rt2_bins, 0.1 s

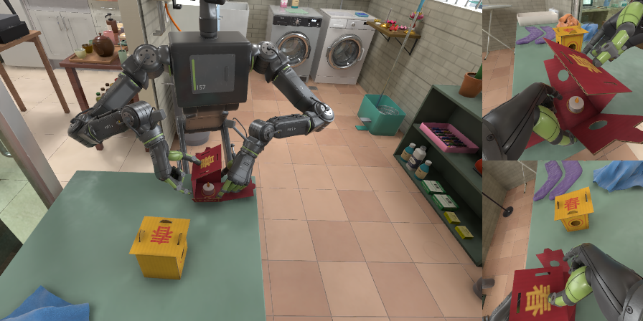R 468 -131 107, 6 81 -59, 77 -41 -49, 51, tips 15 2 124, 15 92 125, 6 43 74, -10 40 66, -21 39 60. L 432 -42 18, -23 -51 -83, -95 31 7, 53, tips 14 -1 125, 16 -94 125, 6 -44 75, -10 -40 66, -21 -39 60. Base. Camera 1010 -165 619, -73 24 -64, 26 96 6

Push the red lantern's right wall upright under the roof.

0 128 128 128 128 128 128 119 128 128 128 128 128 128 128 128 128 128 128 128 128 128 128 129 128 130 124 138 128 142 129 123 129 128 132 129 128 128 126 128 128 126 128 128 127 128 128 128
